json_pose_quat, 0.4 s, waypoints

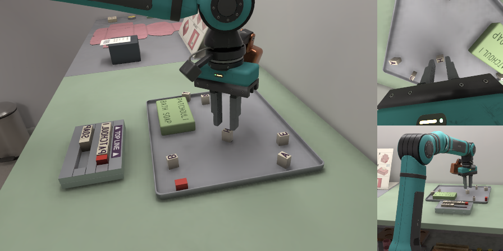R 785 26 54, 0 0 -100, -86 52 0, 26. Camera 769 -464 349, -10 85 -52, 99 7 -8
{"arm": {"position": [0.785, 0.026, 0.054], "rotation": [0.000, 0.492, -0.871, 0.000], "gripper": 0.026}}

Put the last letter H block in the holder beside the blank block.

{"arm": {"position": [0.786, 0.025, 0.030], "rotation": [0.001, 0.496, -0.868, 0.000]}}
